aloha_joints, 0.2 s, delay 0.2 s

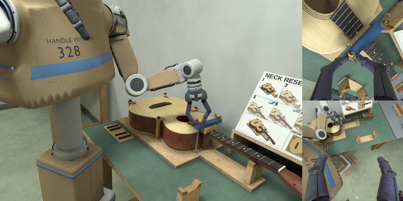R joints 125 48 -42 144 -84 46 -102, 232 -165 586, 32 46 -83, 69 -71 -13, 126, tips 0 -74 146, 0 74 147. L joints 24 -11 38 100 -61 -109 -141, 421 345 189, 23 4 -97, 93 29 23, 18, tips 0 17 146, 0 -17 147. Torso joints 757. Base. Camera 579 -573 612, -37 86 -35, 91 41 4
[0.413, -0.199, 0.668, 1.746, -1.057, -1.908, -2.469, 0.14, 0.000, 0.017, 0.146, 0.000, -0.017, 0.147, 2.179, 0.838, -0.737, 2.514, -1.458, 0.803, -1.778, 1.00, 0.000, -0.074, 0.146, 0.000, 0.074, 0.147, 0.757, 0.000, 0.000, 0.000]

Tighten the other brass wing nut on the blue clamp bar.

[0.351, -0.153, 0.541, 1.791, -0.812, -1.880, -1.824, 0.37, 0.000, 0.032, 0.146, 0.000, -0.032, 0.147, 2.180, 0.838, -0.736, 2.515, -1.458, 0.804, -1.777, 1.00, 0.000, -0.074, 0.146, 0.000, 0.074, 0.147, 0.757, 0.000, 0.000, 0.000]
